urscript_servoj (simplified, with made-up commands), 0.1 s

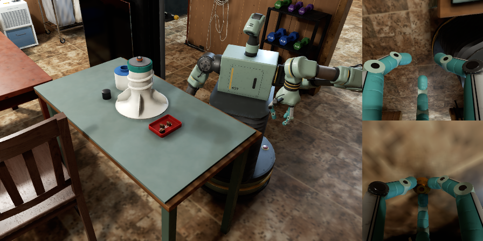R joints 10 25 -55 39 -145 37 5, 246 -330 26, 0 0 -100, -100 -4 0, 21, tips 0 -19 145, 15 9 145, -16 10 145. L joints 125 45 -94 116 -100 121 -61, 380 200 821, 0 0 -100, -3 -100 0, 42, tips 0 29 147, 25 -14 147, -25 -15 146. Torso joints 20. Base. Camera 1469 94 1550, -76 -24 -61, -32 95 3
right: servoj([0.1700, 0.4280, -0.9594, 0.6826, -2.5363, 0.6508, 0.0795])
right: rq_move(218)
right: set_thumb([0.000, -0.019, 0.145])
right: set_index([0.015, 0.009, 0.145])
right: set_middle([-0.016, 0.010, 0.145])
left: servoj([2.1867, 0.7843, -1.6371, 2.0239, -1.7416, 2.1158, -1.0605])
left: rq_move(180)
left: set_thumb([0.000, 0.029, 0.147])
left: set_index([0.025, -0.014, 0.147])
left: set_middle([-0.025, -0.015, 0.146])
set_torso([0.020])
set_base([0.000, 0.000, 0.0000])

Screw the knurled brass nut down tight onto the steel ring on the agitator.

right: servoj([0.1657, 0.4339, -0.9589, 0.6978, -2.5489, 0.6529, 0.0934])
right: rq_move(245)
right: set_thumb([0.000, 0.001, 0.135])
right: set_index([-0.006, -0.005, 0.131])
right: set_middle([0.006, -0.006, 0.130])
left: servoj([2.1914, 0.7900, -1.6318, 2.0352, -1.7389, 2.1169, -1.0538])
set_base([-0.019, 0.009, -0.0001])
